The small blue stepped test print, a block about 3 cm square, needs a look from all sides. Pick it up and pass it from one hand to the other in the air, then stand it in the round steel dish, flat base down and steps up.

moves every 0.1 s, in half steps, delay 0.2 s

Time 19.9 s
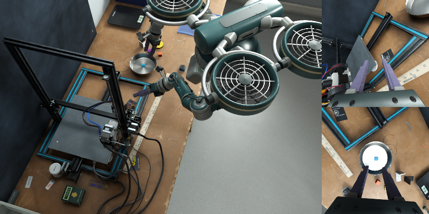C559 R473839533475597501447486584040e506765582 L461838467422562506556567549040e532784416

hold
hold
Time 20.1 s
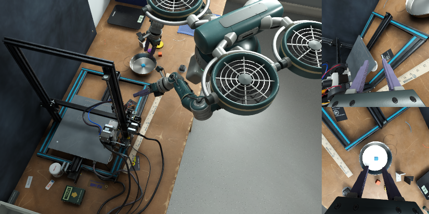C559 R473839533475597501447486584040e506765582 L461838467422562506556567549040e532784416

done
